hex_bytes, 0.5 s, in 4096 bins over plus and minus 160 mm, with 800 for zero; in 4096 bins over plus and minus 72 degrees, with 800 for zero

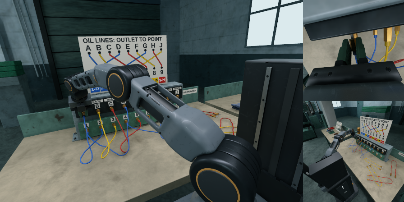R -359 278 724, -17 90 39, 92 0 39, 15. Base. Camera 452, -2 30 95, 100 5 0

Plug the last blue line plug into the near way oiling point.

8957FD843800800800FFF800800801
